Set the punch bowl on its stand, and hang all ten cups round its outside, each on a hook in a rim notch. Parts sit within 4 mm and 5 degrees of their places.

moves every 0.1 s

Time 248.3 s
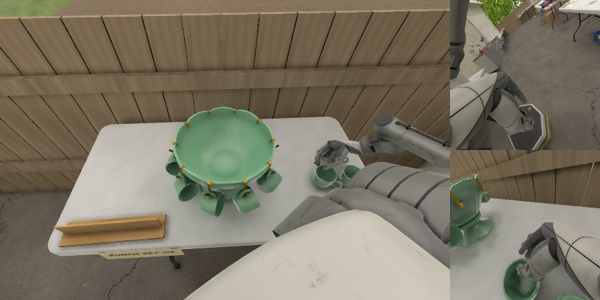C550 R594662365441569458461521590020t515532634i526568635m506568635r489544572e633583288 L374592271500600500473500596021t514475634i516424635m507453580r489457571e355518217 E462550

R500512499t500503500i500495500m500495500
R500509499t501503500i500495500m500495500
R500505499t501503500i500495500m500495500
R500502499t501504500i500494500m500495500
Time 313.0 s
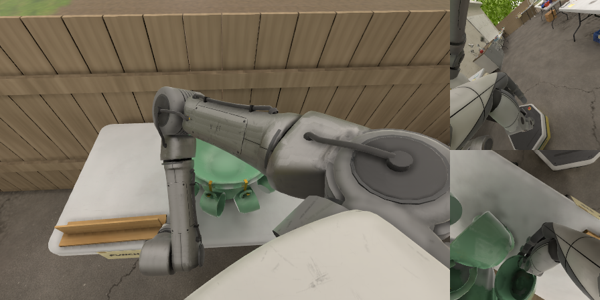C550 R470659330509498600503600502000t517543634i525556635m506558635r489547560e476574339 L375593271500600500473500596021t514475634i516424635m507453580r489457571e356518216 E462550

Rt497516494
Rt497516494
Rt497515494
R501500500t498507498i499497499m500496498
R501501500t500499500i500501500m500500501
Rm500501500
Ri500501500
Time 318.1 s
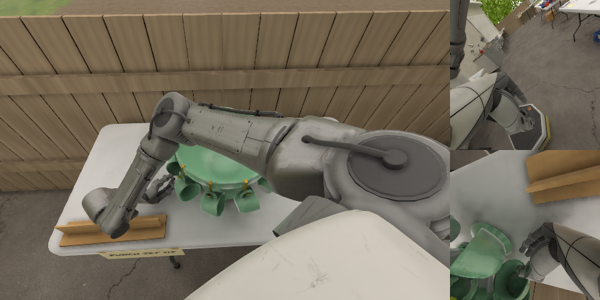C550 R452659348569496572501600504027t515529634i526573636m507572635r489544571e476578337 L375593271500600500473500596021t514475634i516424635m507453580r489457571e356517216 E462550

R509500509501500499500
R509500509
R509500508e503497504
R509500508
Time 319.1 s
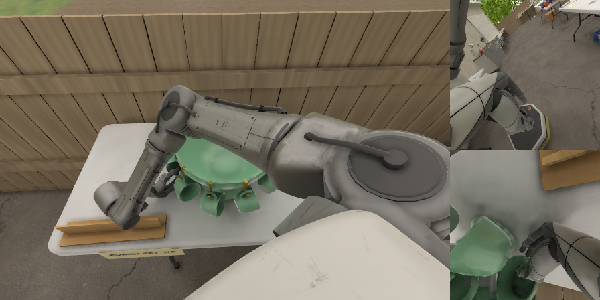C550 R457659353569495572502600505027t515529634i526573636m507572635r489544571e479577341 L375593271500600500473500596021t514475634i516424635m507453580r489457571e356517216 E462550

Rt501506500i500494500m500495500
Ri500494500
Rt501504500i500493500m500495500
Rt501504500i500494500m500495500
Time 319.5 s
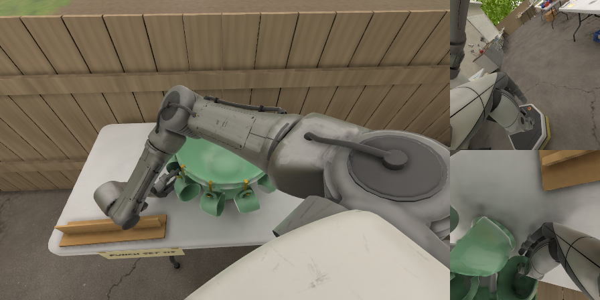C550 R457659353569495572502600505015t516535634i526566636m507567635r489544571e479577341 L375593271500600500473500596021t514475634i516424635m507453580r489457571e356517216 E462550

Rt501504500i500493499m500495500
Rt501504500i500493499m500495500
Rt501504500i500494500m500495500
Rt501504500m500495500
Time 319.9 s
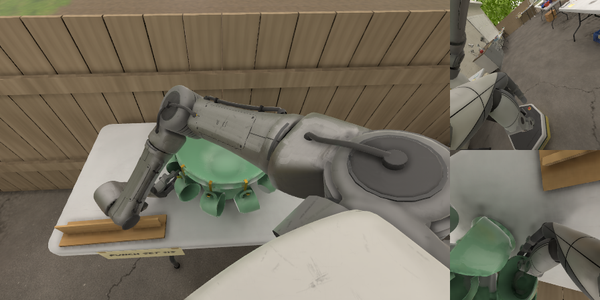C550 R457659353569495572502600505003t517540634i526558636m507561636r489544571e479577341 L375593271500600500473500596021t514475634i516424635m507453580r489457571e356517216 E462550

Rt501504500i499500500m500495500
Rt500501499i499498499m500499499
Rt501507497i498494498m500496497r500500499
Rt501514495i498491497m499493496r500500497
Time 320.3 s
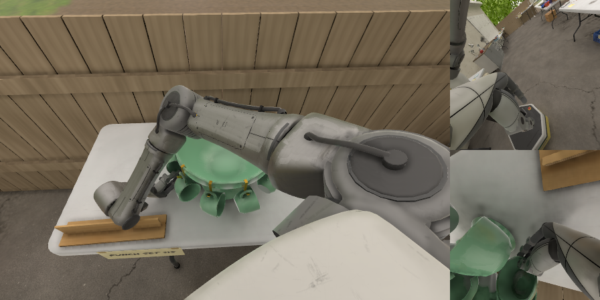C550 R457659353569495572502600505000t517541634i526556636m507559635r489544571e479577341 L375593271500600500473500596021t514475634i516424635m507453580r489457571e356517216 E462550

Rt502518493i498490496m499491495
Rt501518493m499492496r500500497
Rt501517493r500500497
Rt501517494r500500497
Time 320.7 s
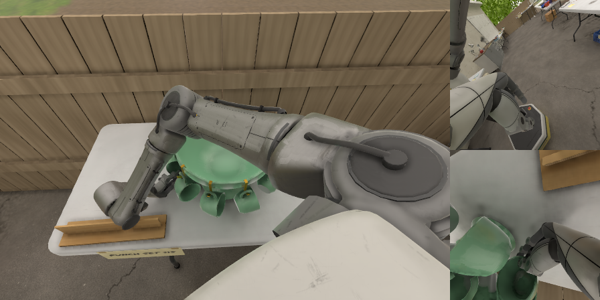C550 R457659353569495572502600505000t517543634i527555635m506558635r489544567e480577341 L375593271500600500473500596021t514475634i516424635m507453580r489457571e356517216 E462550

Rt501516494r500500497
Rt501516494r500501497
Rt501517494r500501497
Rt501517494r500501497
Rt501517494
Rt501516494r500501498
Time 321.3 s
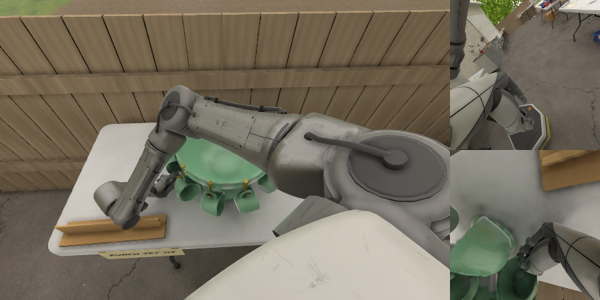C550 R457659353569495572502600505000t517543634i527555635m506558635r489545562e480577341 L375593271500600500473500596021t514475634i516424635m507453580r489457571e356517216 E462550

Rt501516493
R501498500t501516493r499502499
R500495500t500516494
R500493500t500516494
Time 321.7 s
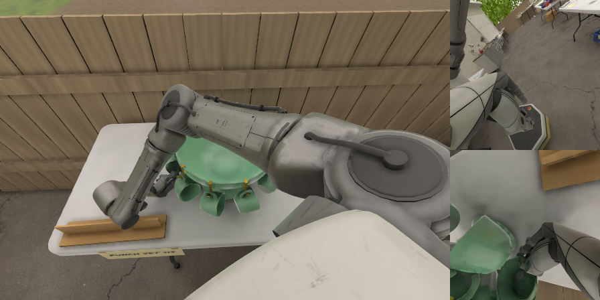C550 R457658353569495572502600505000t517543634i527555635m506558635r489547560e479576341 L375593271500600500473500596021t514475634i516424635m507453580r489457571e357517216 E462550

R500494500t500516494
R500495500t500517494
R500496500t500517494
Rt500517494
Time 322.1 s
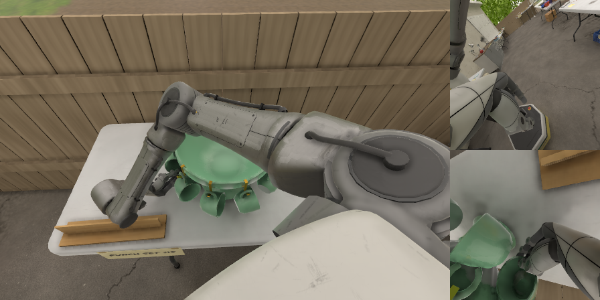C550 R457657354569495572502600505000t517543634i527555635m506558635r488547560e479575341 L375593271500600500473500596021t514475634i516424635m507453580r489457571e356517216 E462550

Rt500516494
Rt500516494
Rt500516494
Rt500516494
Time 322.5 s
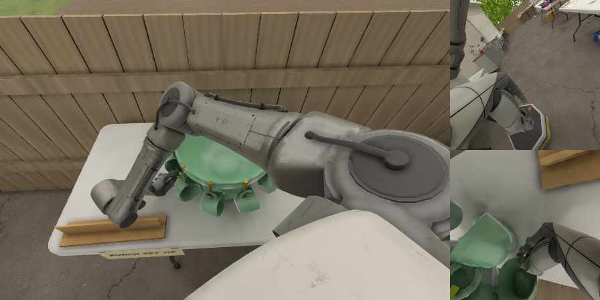C550 R457657354569495572502600505000t517543634i527555635m506558635r488547560e479575341 L375593271500600500473500596021t514475634i516424635m507453580r489457571e356517216 E462550

Rt500516494
Rt500516494
Rt500516494
Rt500516494
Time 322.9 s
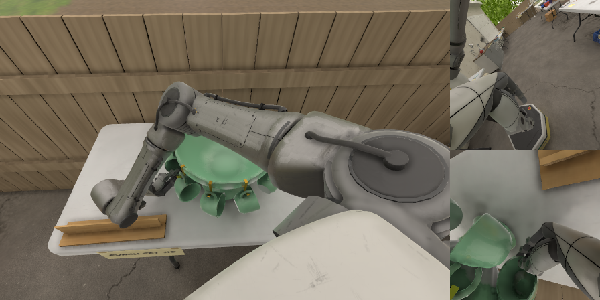C550 R457657354569495572502600505000t517543634i527555635m506558635r488547560e479575341 L375593271500600500473500596021t514475634i516424635m507453580r489457571e356517216 E462550

Rt500516494m500493497
Rt500516494
Rt500516494
Rt499516493
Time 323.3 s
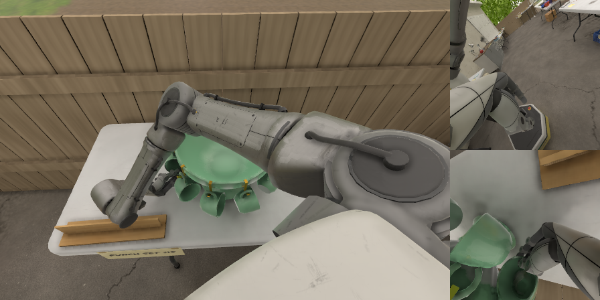C550 R457657354569495572502600505000t517543634i527555635m507559635r488547560e479575341 L375593271500600500473500596021t514475634i516424635m507453580r489457571e356517216 E462550

Rt499516493
R502499499501498501500t499516493
R502499499502496502500t499516494
R501500499503496503500t499516494
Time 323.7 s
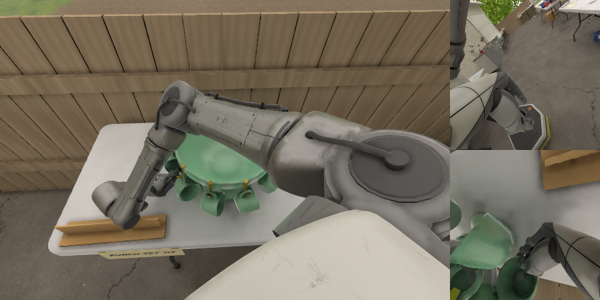C550 R457657353566495575500600507000t517543633i527555635m507559635r488547560e480574342 L375593271500600500473500596021t514475634i516424635m507453580r489457571e357517216 E462550

R501503499503497502500t499516494
R502504499502498501500t499516494
R502504499t499516494
R502502499t499516494
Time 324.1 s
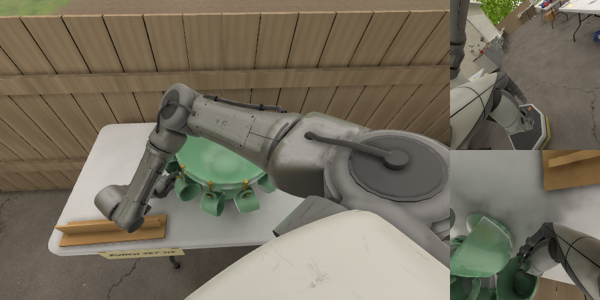C550 R457659353564494576498600509000t517542633i527555635m507558635r488547560e479576341 L375593271500600500473500596021t514475634i516424635m507453580r489457571e357517216 E462550

Rt499516494
Rt499516494
Rt499516494
Rt499516494
R501500500t499508497i498495498m500496498
Rt500500499i500499500m500499500
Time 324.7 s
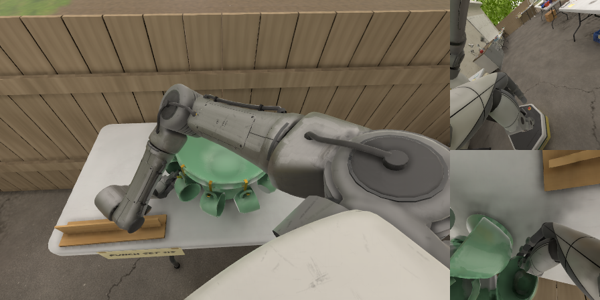C550 R457659353565494576498600509000t517542634i527555635m507558635r488547560e479576341 L375593271500600500473500596021t514475634i516424635m507453580r489457571e356517216 E462550

R502500500t500499500i500501500m500501500
hold
Rt500501500i500502500m500501500
Rt500499500i500502500m500501500
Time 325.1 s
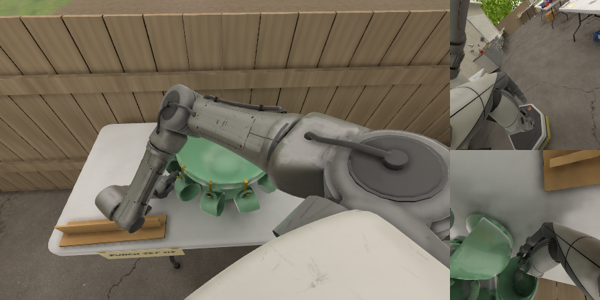C550 R457659353565494576498600509002t517540634i527557635m507560635r488547560e480576341 L375593271500600500473500596021t514475634i516424635m507453580r489457571e356517216 E462550

Rt499496500i500505500m500505500
Rt499491500i500513501m500510499r500498505
R501499499t498489500i500513500m500511499r501497507
R500499498t498490500i499512500m500509500r501497507
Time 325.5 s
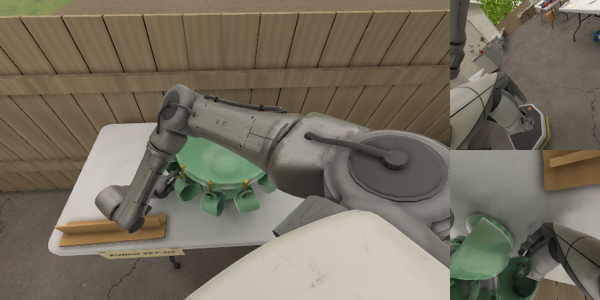C550 R457659353565494576498600509020t516532634i527568636m507569635r489545564e480576341 L375593271500600500473500596021t514475634i516424635m507453580r489457571e356517216 E462550

R499499495t499494500r500499506
R498499491t500498501r500499504
R496499487r500500503
R494499482
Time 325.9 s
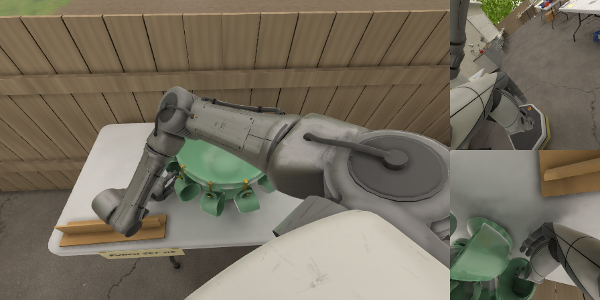C550 R455659350565494576498600509031t515527635i526574636m507574635r489543570e478577339 L375593271500600500473500596021t514475634i516424635m507453580r489457571e356517216 E462550

R494498481
R494498483
R496499486
R498499491t500500499
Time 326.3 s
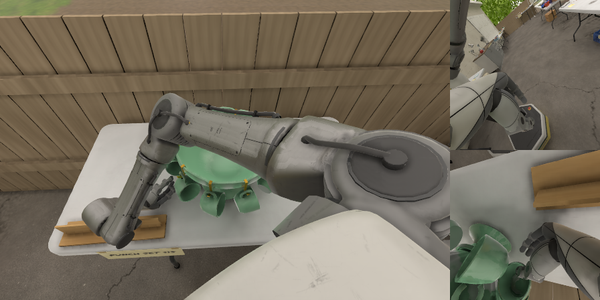C550 R452659343564494576498600509030t515527635i526574636m507574635r489544571e475578336 L375593271500600500473500596021t514475634i516424635m507453580r489457571e357517216 E462550

R499499495
hold
hold
hold
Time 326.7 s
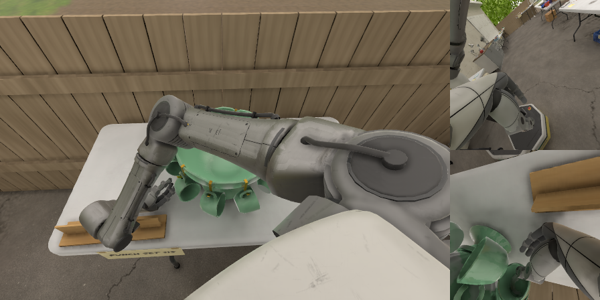C550 R452659341565494576498600509030t515527634i526574636m507574635r489544571e474579335 L375593271500600500473500596021t514475634i516424635m507453580r489457571e357517216 E462550

R499496500498500502500t499496500i500504500m500504500
R496491501495500505500t499493500i500507500m500508500
R491483504492501508500t499491500i500509500m500509500e504479514
R487476506488502510500t499494500
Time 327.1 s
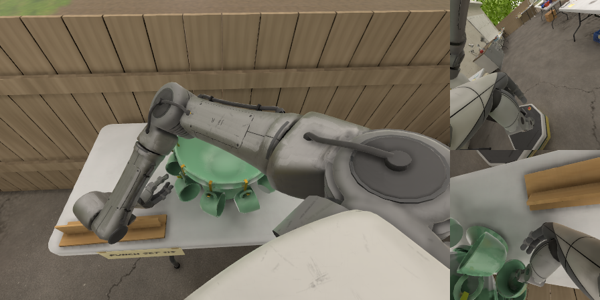C550 R448654342565507576489599500046t514520634i526582636m507582635r489544571e476574339 L375593271500600500473500596021t514475634i516424635m507453580r489457571e357518216 E462550

R487469507485502513500
R488463509483503515500
R493459512482503516500
R498458514482503516500
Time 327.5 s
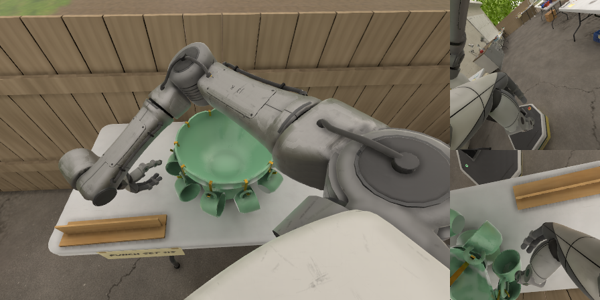C550 R444642345563535569470593479049t513518634i526584636m507584635r489544571e487559352 L375593271500600500473500596021t514475634i516424635m507453580r489457571e357517216 E462550

R504455516482503515500
R510455517481504515500
R516455519481504516500e560473527
R522456520482504517500e566476522 Le500502504
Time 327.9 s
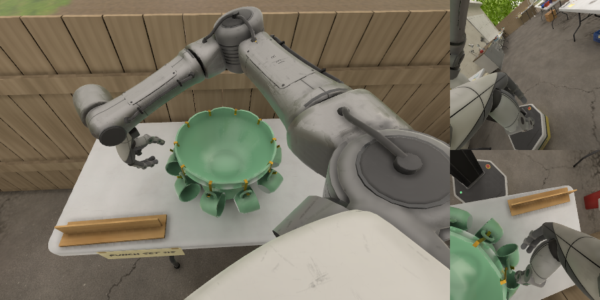C550 R447622353551570550446571456049t513518634i526584636m507584635r489544571e510547364 L375593271500600500473500596021t514475634i516424635m507453580r489457571e356517216 E462550

R529458521482504517500e574482517
R535461521482505517500e576485510
R541465521483505517500e580486503
R546467521483505518500
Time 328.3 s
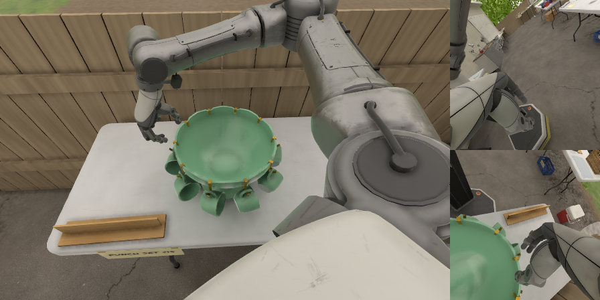C550 R459607359534589530430546445049t513518634i526584636m507584635r489544571e544537369 L375591271500600500473500596021t514475634i516424635m507453580r489457571e356517215 E462550

R551469521484505518500
R553472520485505518500
R549476517487505516500
R543480514489505513500
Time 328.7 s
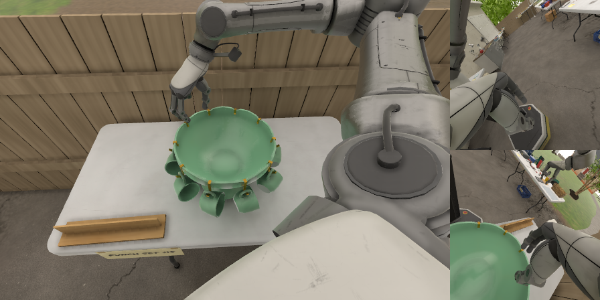C550 R478596367510599509418513444049t513518634i526584636m507584635r489544571e577533360 L374592271500600500473500596021t514475634i516424635m507453580r489457571e356517215 E462550

R531486510492504509500
R519492506494502506500
R508496502
R503499500499501500500
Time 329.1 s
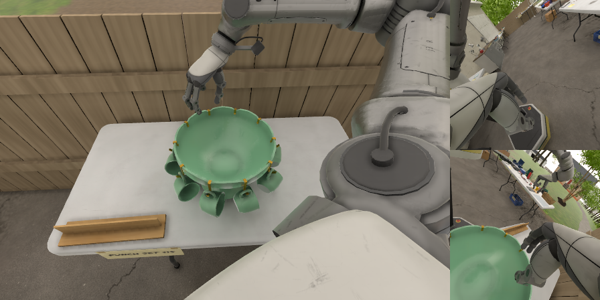C550 R487592370499600500415499447049t513518634i526584636m507584635r489544571e588531355 L374592271500600500473500596021t514475634i516424635m507453580r489457571e356517216 E462550

Re497498502
R500499498
hold
hold
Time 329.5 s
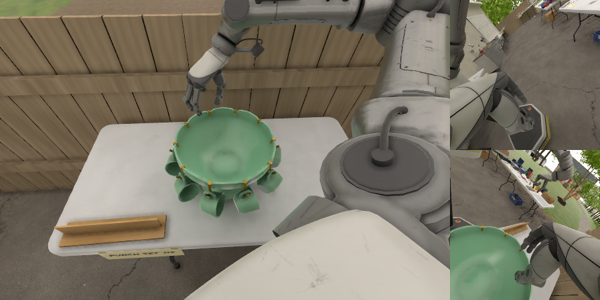C550 R487593370499600500415500447049t513518634i526584636m507584635r489544571e588531355 L374593271500600500473500596021t514475634i516424635m507453580r489457571e356518216 E462550

hold
R500499498
hold
R500499498
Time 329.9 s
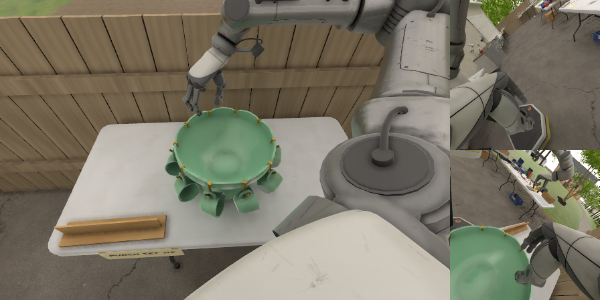C550 R487593369500600500415500447049t513518634i526584636m507584635r489544571e588531355 L374593271500600500473500596021t514475634i516424635m507453580r489457571e356518216 E462550

hold
hold
hold
hold
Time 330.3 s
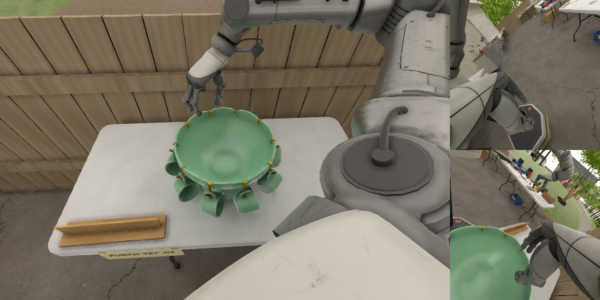C550 R487593369500600500415500447049t513518634i526584636m507584635r489544571e588531355 L374593271500600500473500596021t514475634i516424635m507453580r489457571e356518216 E462550

done
